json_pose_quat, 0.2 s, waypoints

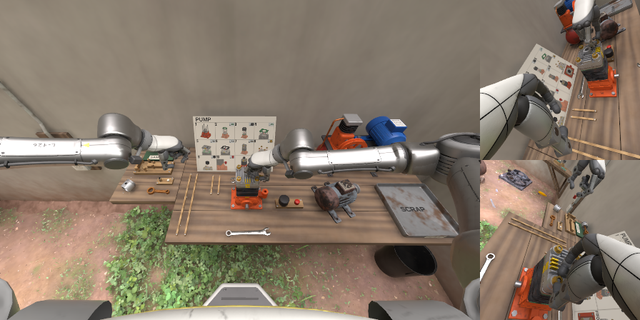R 529 -68 218, 1 0 -100, 32 95 0, 5, tips 17 37 123, 19 66 123, 7 49 68, -11 47 60. L 550 234 278, 0 0 -100, -61 79 0, 13, tips 16 -30 122, 18 -72 123, 7 -47 80, -11 -43 71. Base. Head 0 49. Camera 134 1 780, 66 0 -75, 0 -100 0
{"right": {"position": [0.529, -0.068, 0.218], "rotation": [0.002, 0.162, 0.987, 0.001], "gripper": 0.005, "thumb": [0.017, 0.037, 0.123], "index": [0.019, 0.066, 0.123], "middle": [0.007, 0.049, 0.068], "ring": [-0.011, 0.047, 0.060]}, "left": {"position": [0.550, 0.234, 0.278], "rotation": [0.001, -0.325, 0.946, 0.000], "gripper": 0.013, "thumb": [0.016, -0.030, 0.122], "index": [0.018, -0.072, 0.123], "middle": [0.007, -0.047, 0.080], "ring": [-0.011, -0.043, 0.071]}, "base": [0.000, 0.000, 0.000], "head": [0.001, 0.850]}

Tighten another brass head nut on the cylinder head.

{"right": {"position": [0.530, -0.068, 0.220], "rotation": [0.002, -0.086, 0.996, -0.006], "gripper": 0.012, "thumb": [0.017, 0.031, 0.122], "index": [0.018, 0.070, 0.123], "middle": [0.007, 0.048, 0.074], "ring": [-0.011, 0.046, 0.067]}, "left": {"position": [0.549, 0.235, 0.278], "rotation": [0.002, -0.326, 0.945, -0.004], "gripper": 0.014, "thumb": [0.016, -0.029, 0.122], "index": [0.017, -0.072, 0.123], "middle": [0.006, -0.048, 0.080], "ring": [-0.011, -0.043, 0.072]}, "head": [0.011, 0.847]}
